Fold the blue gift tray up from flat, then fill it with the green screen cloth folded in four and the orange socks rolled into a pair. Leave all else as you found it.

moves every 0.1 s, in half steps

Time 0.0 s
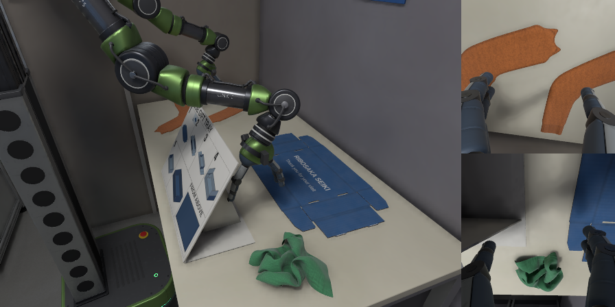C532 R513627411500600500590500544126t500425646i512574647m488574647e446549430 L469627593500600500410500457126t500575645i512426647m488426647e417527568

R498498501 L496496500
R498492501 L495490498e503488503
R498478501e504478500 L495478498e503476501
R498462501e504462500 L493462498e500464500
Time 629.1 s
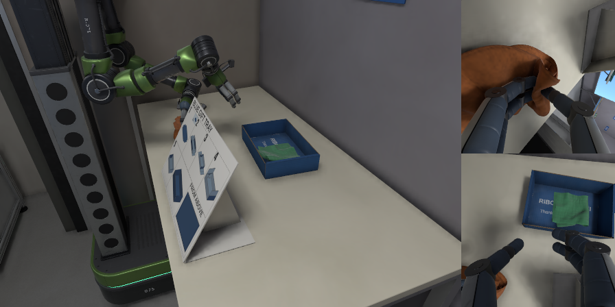C532 R497606514547587516545491411042t500470645i512529647m488529646e395577485 L446648535492573433492432427003t500511646i512491647m488491647e376578590

L498500491
hold
hold
L498498498
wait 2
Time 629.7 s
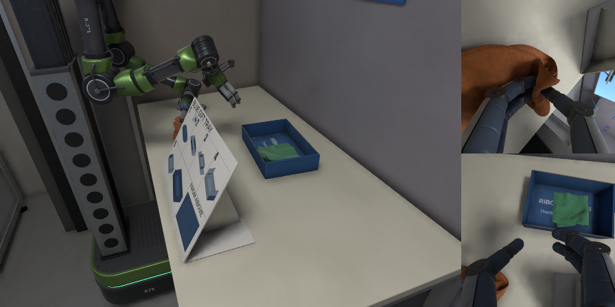C532 R497606514547587516545491411042t500470645i512529647m488529646e395577485 L446648534492573433492432427003t500511646i512491647m488491647e376578590

hold
L498496500t500485493
L496494499t500492495i500506497m500504497
L496492501506500499500t500506498i500493499m500492499
L496492501513500499500t500515499i500484500m500484500
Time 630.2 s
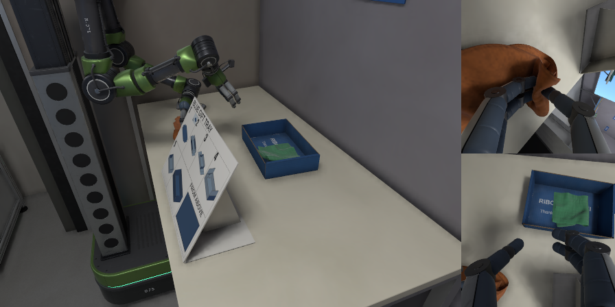C532 R497606514547587516545491411042t500470645i512529647m488529646e395577485 L446648534492573433492432427004t500512646i512491647m488490646e375578590

L498492502523500497500t500516500i500483500m500483501
L500494502533500497500t500513501m500488501
L500496502542500495500t500505500i500494500m500495500
L499498504548500496500t500501500i500498500m500499500
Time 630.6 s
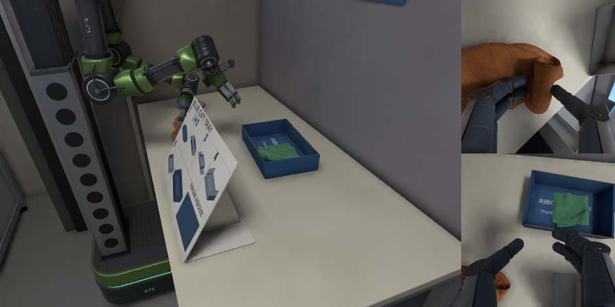C532 R497606514547587516545491411042t500470645i512529647m488529646e395577485 L446647534493583445491445417037t500528645i512474646m488474647e372578590

L501498506550500494500
L500498508550500494500
L498500508551500493500
L498500508551500493500
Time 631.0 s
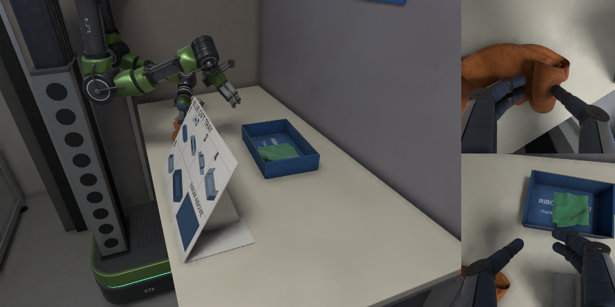C532 R497606514547587516545491411042t500470645i512529647m488529646e395577485 L446647536495594466490466407037t500528645i512474646m488474646e369578591

L499500506550500494500
L501498506548498494500
L501498506544498495500
L501498506540500494500t500499500
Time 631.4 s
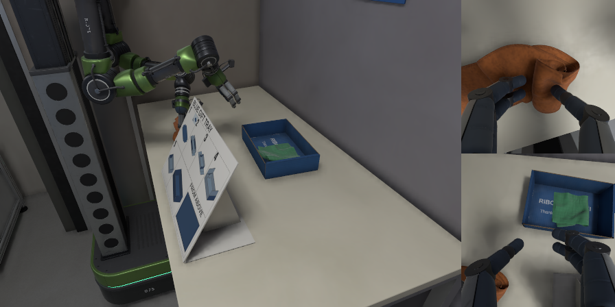C532 R497606514547587516545491411042t500470645i512529647m488529646e395577485 L446648538499600495490495401037t500528645i512474646m488474646e370578591

L499500506538500496500
L499500504534500495500
L498500502527500498500
L498500502521500498500
